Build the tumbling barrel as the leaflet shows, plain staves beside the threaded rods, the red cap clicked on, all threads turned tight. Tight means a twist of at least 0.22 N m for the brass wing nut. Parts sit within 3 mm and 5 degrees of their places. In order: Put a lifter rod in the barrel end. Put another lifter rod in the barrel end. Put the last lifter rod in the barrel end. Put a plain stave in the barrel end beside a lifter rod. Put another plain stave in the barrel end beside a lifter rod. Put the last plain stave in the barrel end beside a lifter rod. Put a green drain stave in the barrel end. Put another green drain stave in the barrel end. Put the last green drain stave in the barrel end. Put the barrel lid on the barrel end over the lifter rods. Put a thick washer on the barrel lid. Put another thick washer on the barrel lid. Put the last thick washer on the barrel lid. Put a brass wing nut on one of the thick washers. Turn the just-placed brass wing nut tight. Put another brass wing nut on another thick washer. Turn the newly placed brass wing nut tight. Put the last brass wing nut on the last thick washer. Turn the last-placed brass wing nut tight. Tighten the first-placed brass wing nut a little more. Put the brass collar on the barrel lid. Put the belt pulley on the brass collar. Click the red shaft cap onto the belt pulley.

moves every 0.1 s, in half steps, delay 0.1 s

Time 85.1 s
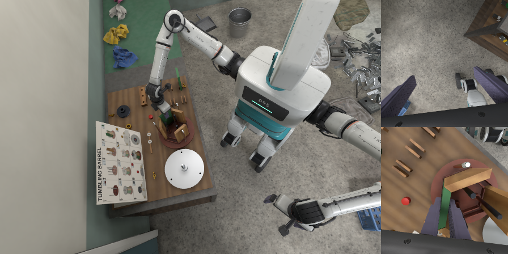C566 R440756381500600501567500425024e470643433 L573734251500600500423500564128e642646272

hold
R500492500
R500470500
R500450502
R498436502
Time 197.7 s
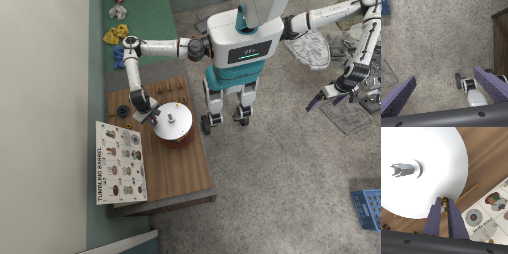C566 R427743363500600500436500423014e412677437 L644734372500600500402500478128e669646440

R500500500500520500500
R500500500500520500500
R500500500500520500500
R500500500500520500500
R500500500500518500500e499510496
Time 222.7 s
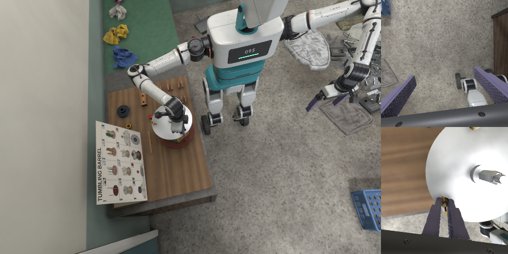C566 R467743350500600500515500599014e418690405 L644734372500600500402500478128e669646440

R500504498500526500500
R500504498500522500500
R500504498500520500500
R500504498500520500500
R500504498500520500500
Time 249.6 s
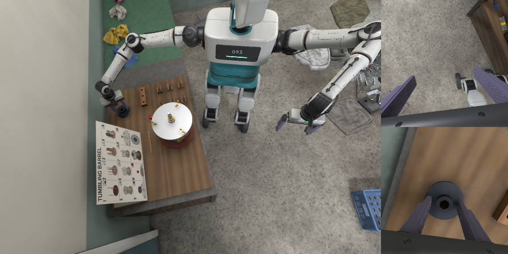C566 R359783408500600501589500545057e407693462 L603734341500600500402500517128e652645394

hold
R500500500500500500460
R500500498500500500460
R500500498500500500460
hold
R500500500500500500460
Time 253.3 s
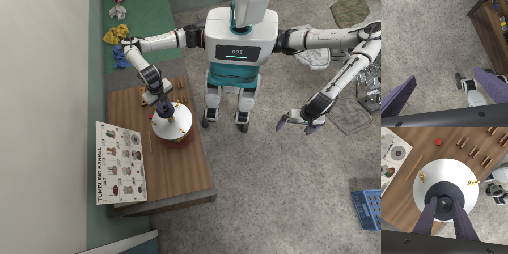C566 R450716368500600500575500566033e414672429 L603734341500600500402500517128e652645394

hold
hold
hold
hold
hold
R500494502
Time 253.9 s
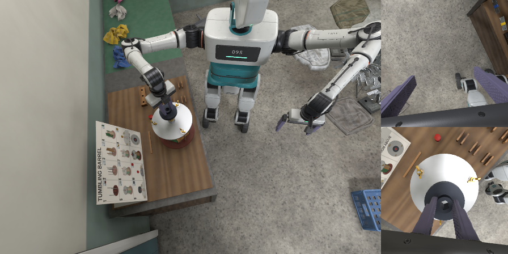C566 R451717368500600500575499566033e414672429 L603734341500600500402500517128e652645394

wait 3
R498498500
R498504500500500502500
R500508500
R502506500
R500506502
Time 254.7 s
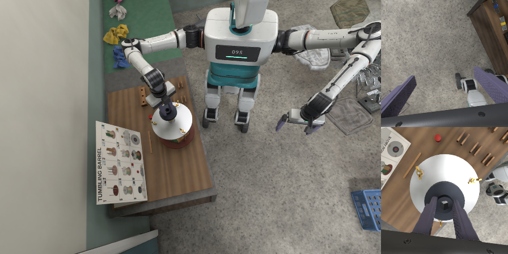C566 R451719368500600500575500566033e414673429 L603734341500600500402500517128e652645394

R500506502
R500506502
R500506500
R500508500
R502508500
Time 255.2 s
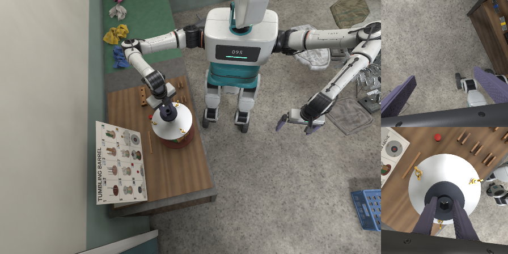C566 R451722368500600500575500566033e413674430 L603734341500600500402500517128e652645394

R502506502
R500506502
R500506500
R500506500
R500506500
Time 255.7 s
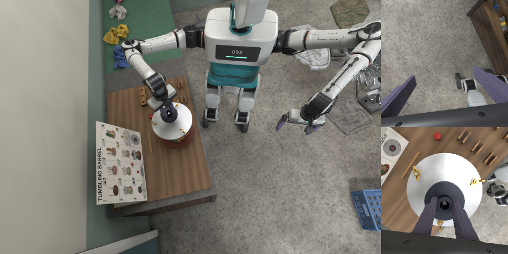C566 R451725368500600500575500566033e413675430 L603734341500600500402500517128e652645394

R500506502
R500506502
R500506500
R500508500
R500508502
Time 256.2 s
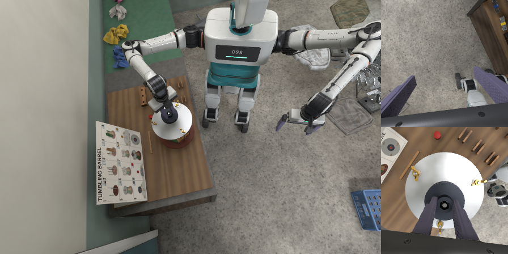C566 R451728368500600500575500566033e413676430 L603734341500600500402500517128e652645394

R500506502
R500506500
R500506500
R500504500
hold
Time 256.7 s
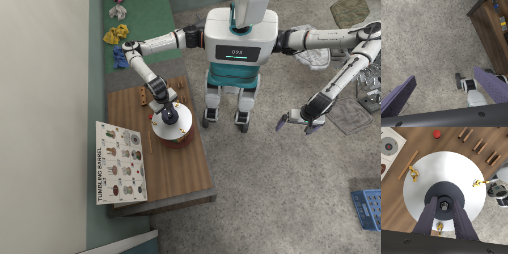C566 R451731368500600500575500566033e412677431 L603734341500600500402500517128e652645394

R500498502
hold
hold
R500496500
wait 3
R500500500500500500513
hold
hold
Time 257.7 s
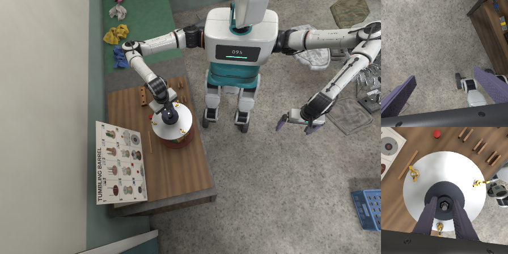C566 R451731368500600500575500566033e412677431 L603734341500600500402500517128e652645394

hold
hold
hold
R500494502
R500472502
R496452503500502500500
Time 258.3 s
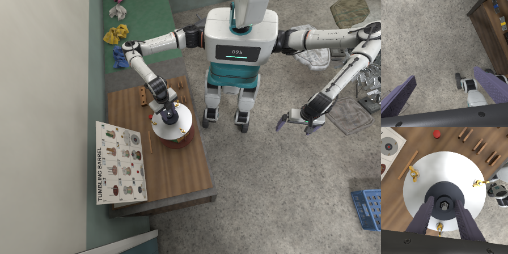C566 R451731368500600501575500566046e412677431 L603734341500600500402500517128e652645394

R480448512500508500500
R456456526500516500500
R432472542500522500500
R418486552500528500500
R412494553500530500500
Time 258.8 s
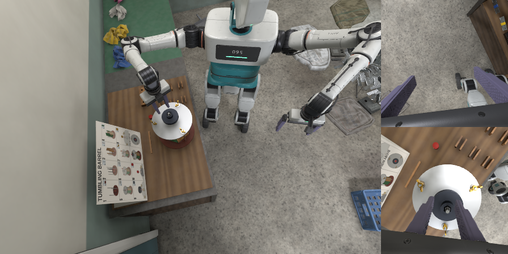C566 R440719375500600500583500555046e409677442 L603734341500600500402500517128e652645394

R413506551500528500500
R423532547502526502500
R436558541502522502500
R450580529500516502500
R463592520500512500500
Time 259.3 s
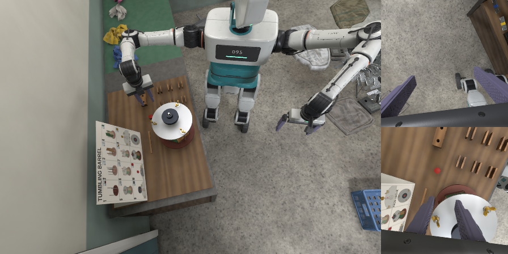C566 R421725387500600500594500535046e406682457 L603734341500600500402500517128e652645394

R472598517500510500500
R476598514500508500500
R476598514500508500500
R476598514498508502500
R476598514498508502500
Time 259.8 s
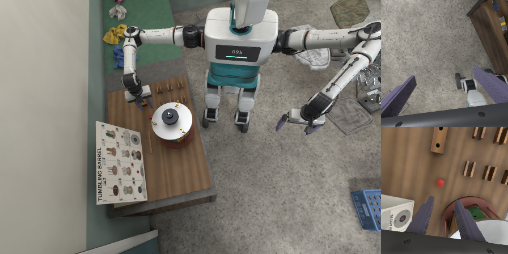C566 R412755392500600501597499525046e407687467 L603734341500600500402500517128e652645394

R478594514498508500500
R486578511
R491556506500502500500
R496528503
hold
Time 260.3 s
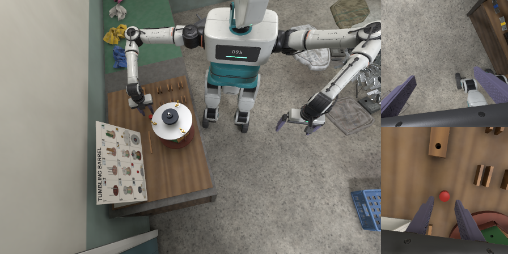C566 R407775395500600501598500520046e407689467 L603734341500600500402500517128e652645394

R500500500
hold
hold
R500502500
R500514500
R500530500
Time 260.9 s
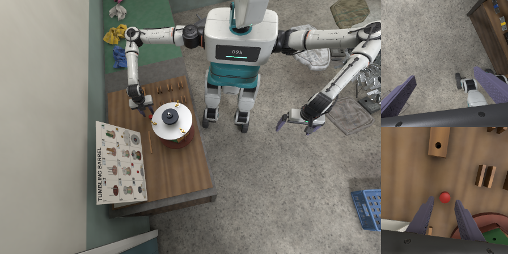C566 R407776395500600500598500520046e407689468 L603734341500600500402500517128e652645394

R502540500498500500500
R502540502
R500532500
R500524500
R500514500
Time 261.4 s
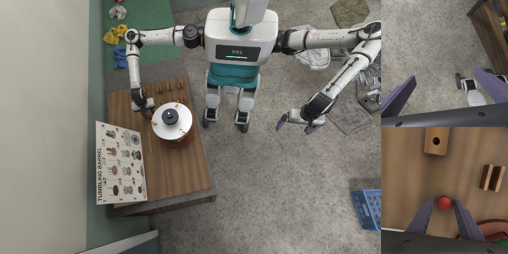C566 R407786395500600500598500520046e407690465 L603734341500600500402500517128e652645394

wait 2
R500500500500500500460
R500500500500500500460
R500500500500500500460
hold
R500500500500500500473
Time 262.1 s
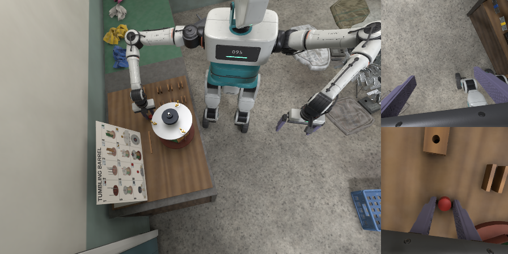C566 R407787395500600500598500520027e407690465 L603734341500600500402500517128e652645394

hold
R500496500
R500474500
R502448498
R509426494
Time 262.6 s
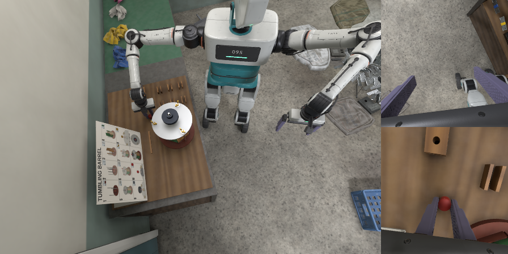C566 R407781395500600499598500520027e407689467 L603734341500600500402500517128e652645394

R517412491
R518402489
R520398488
R522398488
R522398486
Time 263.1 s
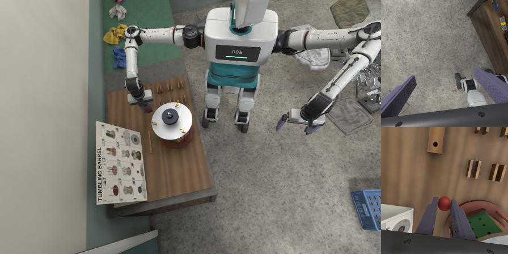C566 R413755392500600499598501520027e407687468 L603734341500600500402500517128e652645394

R522398486
R522398486
R526400484
R533404480e502478451
R548418472e504472440
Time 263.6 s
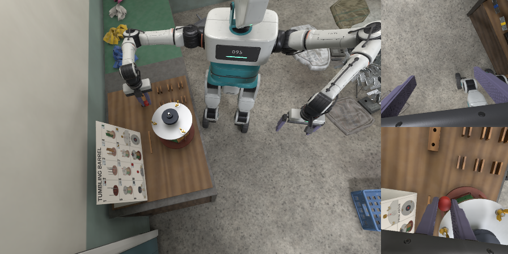C566 R420727388500600499598500520027e406684458 L603734341500600500402500517128e652645394

R564436461
R579462450
R588484445
R590498444
R584504447
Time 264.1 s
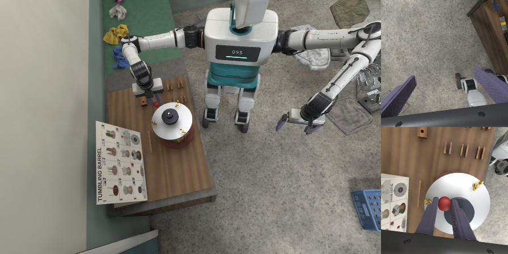C566 R441717375499600500598501520027e410678437 L603734341500600500402500517128e652645394

R564516461
R540524475
R518518489
hold
hold
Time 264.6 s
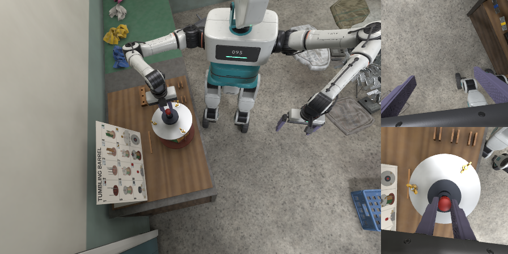C566 R451721368500600500598500520027e413677429 L603734341500600500402500517128e652645394

hold
R500502500
R500506498
R500510498502500500500
R500512500
R500512500
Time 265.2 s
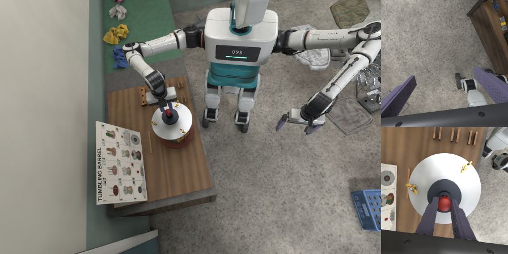C566 R451722368500600501598500520027e413678428 L603734341500600500402500517128e652646394

R500512500
R500512500
R500510500
R500510500
R500512500
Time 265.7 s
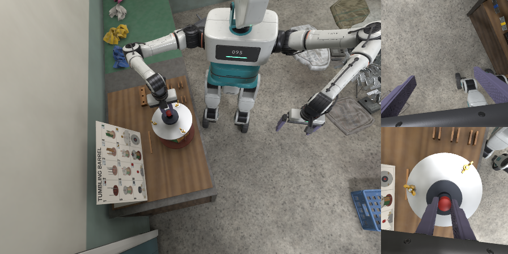C566 R451725368500600501598500520027e413679429 L603734341500600500402500517128e652646394

R500512500
R500516500
hold
R500516500
hold
hold
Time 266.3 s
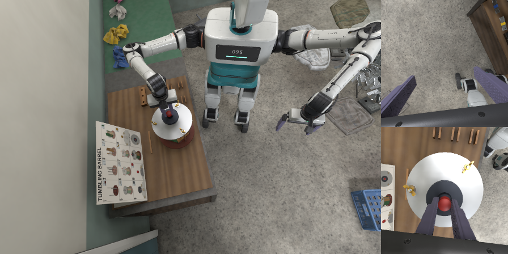C566 R451726368500600500598500520027e413680429 L603734342500600500402500517128e652646394

R500504500
R500496500
R500494500
hold
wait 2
R500500500
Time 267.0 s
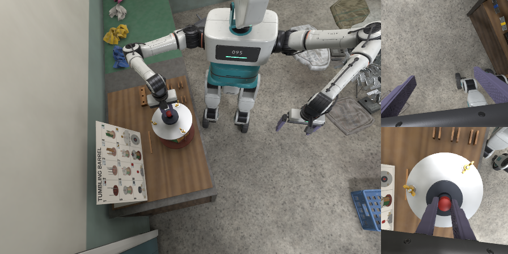C566 R451726368500600500598500520027e413680429 L603734341500600500402500517128e652646394

hold
hold
hold
R500500500500500500511
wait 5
R500498502
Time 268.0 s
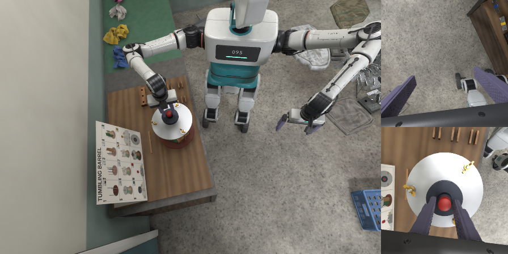C566 R451726368500600500598500520038e413680429 L603734341500600500402500517128e652646394

R501480504
R503456508500500500507
R511452529e498476512
R521462555500500500506
R526470573
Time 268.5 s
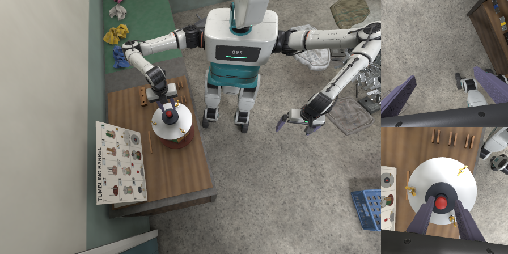C566 R454717375500600500598500520051e412676432 L603734341500600500402500517128e652646394

R527472577500500500506
R527472577
R527472577502500498503
R523476567
R517482552
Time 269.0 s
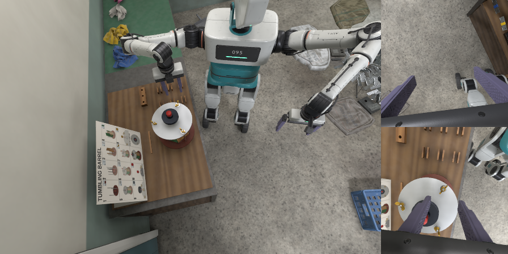C566 R461709395500600499598500520060e410674441 L603734341500600500402500517128e652646394

R509490531
hold
hold
hold
hold
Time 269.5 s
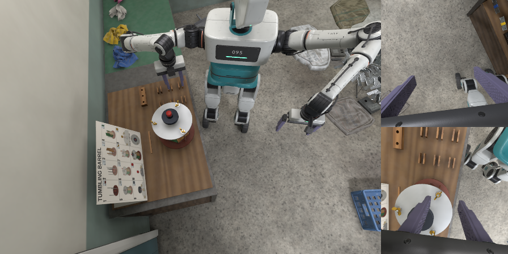C566 R462708399501600500598499520060e410674442 L603734341500600500402500517128e652646394

R502500500
hold
hold
hold
hold
hold
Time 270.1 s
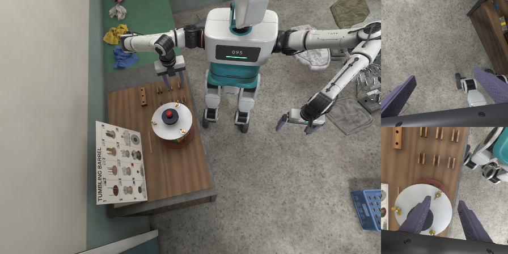C566 R462708399501600500598499520060e410674442 L603734341500600500402500517128e652646394

hold
hold
hold
hold
hold
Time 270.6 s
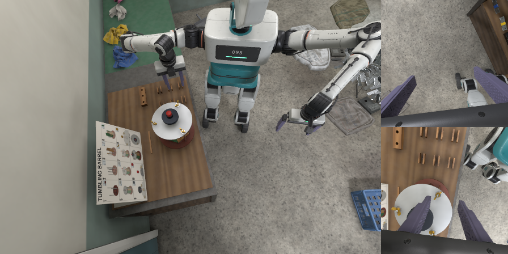C566 R462708399501600500598499520060e410674442 L603734341500600500402500517128e652646394

done
